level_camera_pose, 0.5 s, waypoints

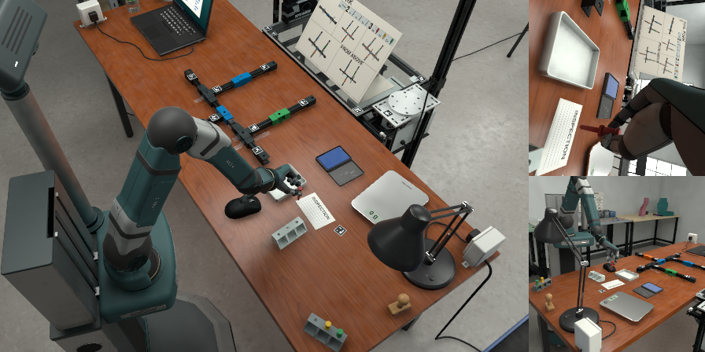R 111 1160 842, 68 72 -13, 19 1 98, 0, tips 16 36 124, 16 58 125, 7 45 63. Base. Camera 1277, 0 79 61, 100 0 0
R528790461568572487519501598000t500500500i500500500m500500500 B500500500

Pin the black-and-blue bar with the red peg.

R509791510569572510486500599001t501510497i501490497
